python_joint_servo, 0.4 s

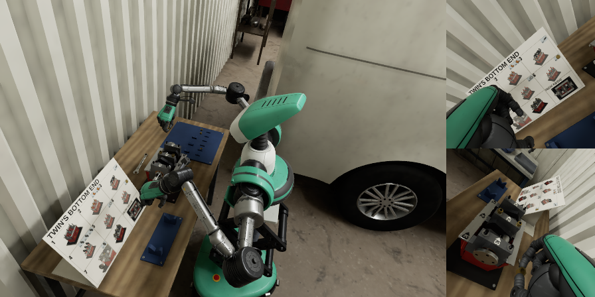R joints 116 53 -102 86 130 -70 -56, 531 -178 218, 1 -1 -100, 10 99 -1, 2, tips 18 34 106, 18 58 108, 6 45 62, -10 43 56, -22 42 51. L joints 104 101 -65 134 90 -82 33, 380 339 282, 0 1 -100, -100 1 0, 22, tips 15 -21 124, 15 -72 125, 6 -43 74, -10 -40 66, -21 -39 60. Torso joints 229. Base. Camera 96 935 1112, 9 -77 -63, -96 -23 14
right.servo_j([2.027, 0.917, -1.781, 1.509, 2.267, -1.228, -0.972])
right.gripper.move(0.002)
right.move_thumb(0.018, 0.034, 0.106)
right.move_index(0.018, 0.058, 0.108)
right.move_middle(0.006, 0.045, 0.062)
right.move_ring(-0.010, 0.043, 0.056)
right.move_little(-0.022, 0.042, 0.051)
left.servo_j([1.811, 1.763, -1.140, 2.340, 1.570, -1.426, 0.584])
left.gripper.move(0.022)
left.move_thumb(0.015, -0.021, 0.124)
left.move_index(0.015, -0.072, 0.125)
left.move_middle(0.006, -0.043, 0.074)
left.move_ring(-0.010, -0.040, 0.066)
left.move_little(-0.021, -0.039, 0.060)
torso.move(0.229)
base.move(0.000, 0.000, 0.000)

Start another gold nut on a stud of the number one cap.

right.servo_j([1.962, 0.580, -1.725, 1.337, 2.361, -1.320, -1.167])
right.gripper.move(0.000)
right.move_thumb(0.018, 0.038, 0.104)
right.move_index(0.019, 0.054, 0.106)
right.move_ring(-0.011, 0.043, 0.056)
right.move_little(-0.022, 0.041, 0.051)
left.servo_j([1.810, 1.763, -1.140, 2.339, 1.570, -1.425, 0.583])
left.move_index(0.015, -0.073, 0.125)
left.move_middle(0.006, -0.044, 0.073)
